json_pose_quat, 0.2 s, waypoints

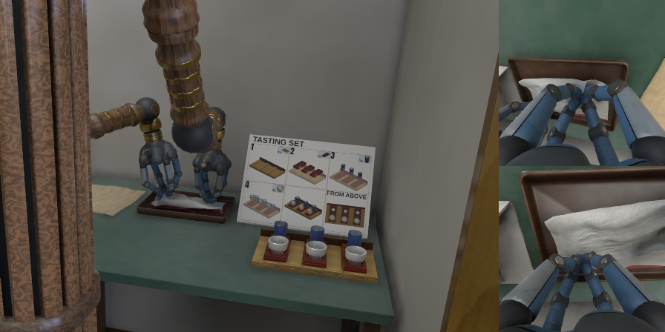R 740 -197 33, 0 0 -100, 71 70 0, 0, tips 0 -9 179, 11 0 180, 0 9 181, -11 0 180. L 659 -63 66, 0 -25 -97, -71 68 -18, 8, tips 0 18 175, 14 0 177, 4 -10 173, -4 4 181. Base. Camera -776 -558 617, 95 14 -28, 17 -98 6
{"right": {"position": [0.740, -0.197, 0.033], "rotation": [0.001, -0.385, -0.923, 0.000], "gripper": 0.000, "thumb": [0.000, -0.009, 0.179], "index": [0.011, 0.000, 0.180], "middle": [0.000, 0.009, 0.181], "ring": [-0.011, 0.000, 0.180]}, "left": {"position": [0.659, -0.063, 0.066], "rotation": [0.048, 0.384, -0.915, 0.116], "gripper": 0.008, "thumb": [0.000, 0.018, 0.175], "index": [0.014, 0.000, 0.177], "middle": [0.004, -0.010, 0.173], "ring": [-0.004, 0.004, 0.181]}, "base": [0.000, 0.000, 0.000]}

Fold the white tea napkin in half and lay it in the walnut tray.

{"right": {"position": [0.740, -0.196, 0.032], "thumb": [0.000, 0.022, 0.158], "index": [-0.032, 0.000, 0.146], "middle": [0.000, -0.036, 0.147], "ring": [0.032, 0.000, 0.146]}, "left": {"gripper": 0.000, "thumb": [0.000, 0.001, 0.163], "index": [-0.020, 0.000, 0.151], "middle": [0.000, 0.016, 0.153], "ring": [0.041, 0.000, 0.146]}}
